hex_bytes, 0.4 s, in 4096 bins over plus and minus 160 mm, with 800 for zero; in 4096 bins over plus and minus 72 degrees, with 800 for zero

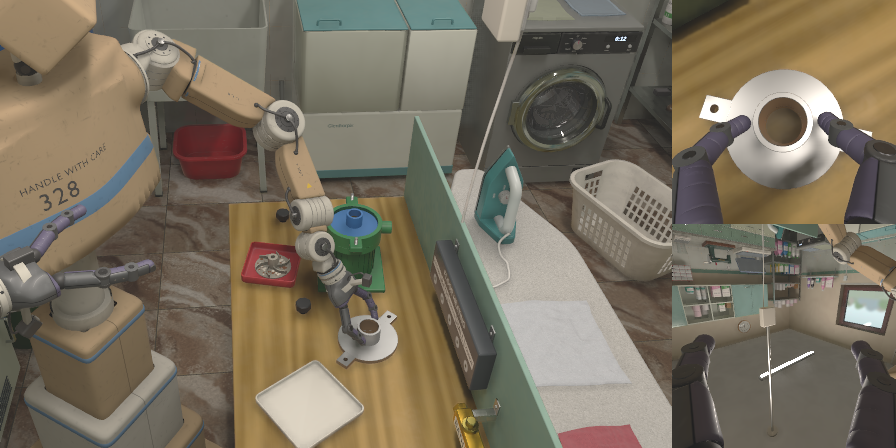R -267 607 698, 66 7 75, -75 -4 66, 126, tips 0 -74 146, 0 74 147. L 129 1183 1088, 54 81 -23, -39 0 -92, 63, tips 0 40 146, 0 -40 146. Base. Camera 1226, 3 63 78, 100 -5 0

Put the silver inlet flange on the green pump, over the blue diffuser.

8008008008008008000008008008008008008007F37FA81080080080093D8007C4800800844800800800800
